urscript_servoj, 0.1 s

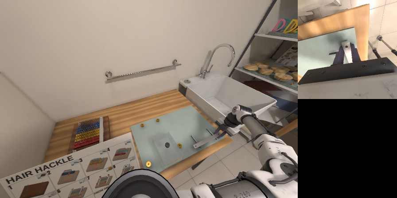R joints 97 91 -106 66 105 -82 44, 506 -538 788, -3 16 -99, -98 -22 -1, 21. Torso joints 618. Base. Camera 253 -15 1417, 74 -14 -66, -18 -98 0
servoj([1.6843, 1.5868, -1.8572, 1.1518, 1.8313, -1.4289, 0.7764])
rq_move(206)
set_torso([0.618])
set_base([0.000, 0.000, 0.0000])

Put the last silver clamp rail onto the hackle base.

servoj([1.6879, 1.5962, -1.8500, 1.1584, 1.8352, -1.4382, 0.7795])
rq_move(254)
